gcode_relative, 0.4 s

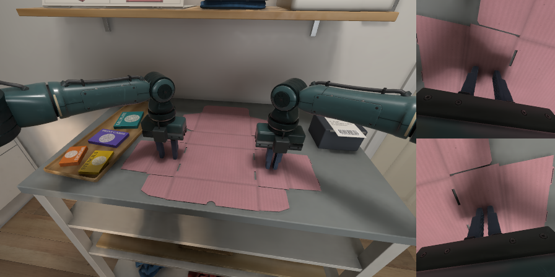R 540 -109 835, 1 -1 -100, 0 -100 1, 9. L 541 191 835, 1 1 -100, 0 -100 -1, 30. Base. Head 8 36. Camera 113 12 1217, 80 11 -59, 14 -99 0

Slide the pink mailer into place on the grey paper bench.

T1 G91 G1 X-26.1 Y-22.8 Z-1.4 A0.0 B0.0 C0.0 S10.3
T2 G91 G1 X-27.1 Y-22.7 Z-0.9 A-0.2 B0.1 C0.0 S30.5
M100 (base) 0.1 0.2 0.0
